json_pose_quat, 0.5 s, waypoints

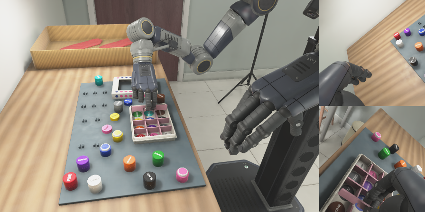R 502 3 60, 0 -1 -100, 0 100 -1, 0, tips 15 41 124, 23 54 126, 6 54 125, -10 43 56, -22 42 51. L 375 389 260, 0 0 -100, -100 0 0, 96, tips 15 12 123, 21 -106 124, 4 -106 125, -13 -107 122, -28 -104 102. Base. Camera 591 648 513, -15 -80 -57, -99 17 3
{"right": {"position": [0.502, 0.003, 0.060], "rotation": [0.002, 0.001, 1.000, -0.003], "gripper": 0.000, "thumb": [0.015, 0.041, 0.124], "index": [0.023, 0.054, 0.126], "middle": [0.006, 0.054, 0.125], "ring": [-0.010, 0.043, 0.056], "little": [-0.022, 0.042, 0.051]}, "left": {"position": [0.375, 0.389, 0.260], "rotation": [0.002, 0.707, -0.707, 0.000], "gripper": 0.096, "thumb": [0.015, 0.012, 0.123], "index": [0.021, -0.106, 0.124], "middle": [0.004, -0.106, 0.125], "ring": [-0.013, -0.107, 0.122], "little": [-0.028, -0.104, 0.102]}, "base": [0.000, 0.000, 0.000]}

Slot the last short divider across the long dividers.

{"right": {"position": [0.503, 0.003, 0.055], "rotation": [-0.013, 0.003, 0.999, 0.041], "thumb": [0.017, 0.056, 0.118], "index": [0.022, 0.047, 0.123], "middle": [0.005, 0.047, 0.122]}}
